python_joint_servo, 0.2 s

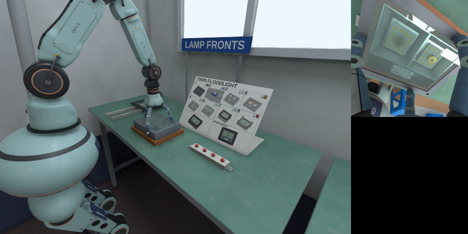R joints 2 26 126 1 21 83, 378 -15 70, 1 0 -100, 7 -100 0, 142, tips 0 -87 144, 76 44 143, -75 45 144. Torso joints 291. Base. Camera -19 -722 450, 55 73 -41, 80 -61 -1
arm.servo_j([0.037, 0.461, 2.193, 0.011, 0.360, 1.449])
arm.gripper.move(0.142)
arm.move_thumb(0.000, -0.087, 0.144)
arm.move_index(0.076, 0.044, 0.143)
arm.move_middle(-0.075, 0.045, 0.144)
torso.move(0.291)
base.move(0.000, 0.000, 0.000)

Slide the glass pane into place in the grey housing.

arm.servo_j([0.036, 0.458, 2.211, 0.009, 0.341, 1.451])
arm.move_thumb(0.000, -0.086, 0.145)
arm.move_index(0.075, 0.043, 0.144)
arm.move_middle(-0.074, 0.043, 0.145)
